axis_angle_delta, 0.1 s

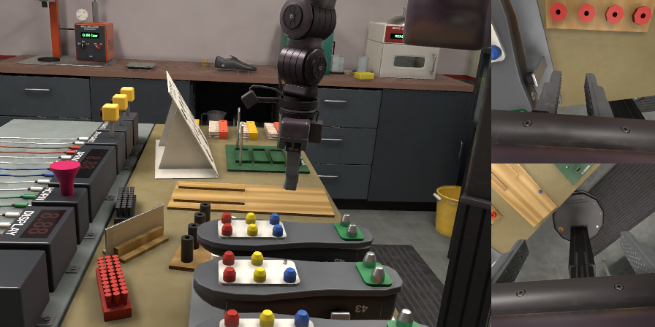R 377 23 589, 0 0 -100, 0 -100 0, 110. L 164 534 181, 0 0 -100, 42 -91 0, 27. Base. Camera -238 1269 487, 54 -78 -32, -81 -58 5

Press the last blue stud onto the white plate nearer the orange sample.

right position: 0.0 0.1 0.0; rotation: -0.47 0.88 -0.10 0.1
left position: 2.6 -4.5 -1.4; rotation: -0.68 -0.69 0.24 0.2
base: 0.0 0.0 0.0
